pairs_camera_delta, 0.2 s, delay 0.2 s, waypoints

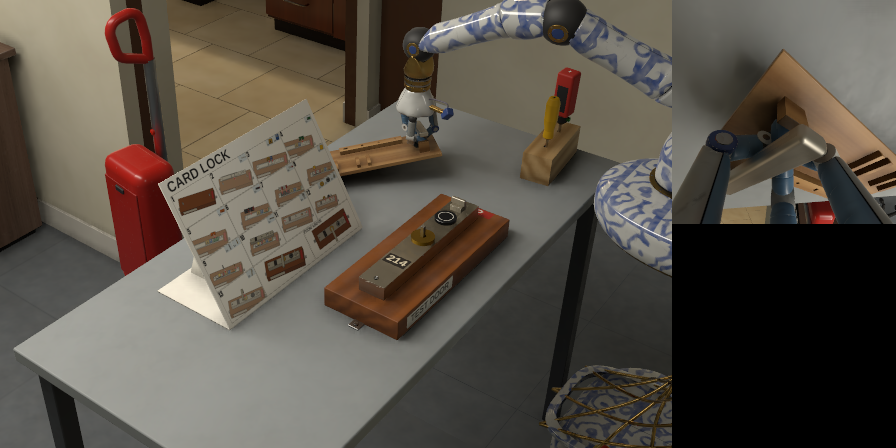R 181 -183 2189, -1 83 56, -96 15 -23, 14, tips 0 -5 137, -14 0 132, 22 -14 122. Base. Camera 1151, 0 -83 -56

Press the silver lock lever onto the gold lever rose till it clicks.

position x=+0 y=+0 z=+0 rotation rx=+0.6 ry=+0.1 rz=-0.6 grip=+14 thumb thumb_x=+0 thumb_y=+13 thumb_z=-4 index index_x=-12 index_y=-13 index_z=-10 middle middle_x=+3 middle_y=+0 middle_z=+4 | base forward=+0 left=+0 turn_left=+0.0
